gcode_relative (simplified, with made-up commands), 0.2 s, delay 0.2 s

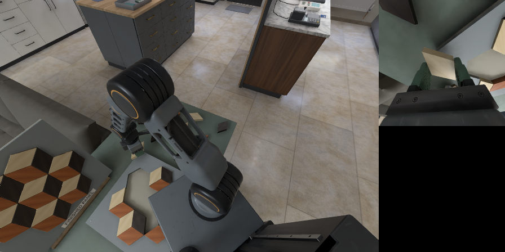R 424 155 920, 0 0 -100, -100 -4 0, 51. Base. Camera 1 128 1600, 48 -31 -82, -54 -84 0

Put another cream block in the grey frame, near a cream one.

G91 G1 X-31.4 Y24.1 Z-5.4 A-0.2 B-0.3 C-0.7 S47.2
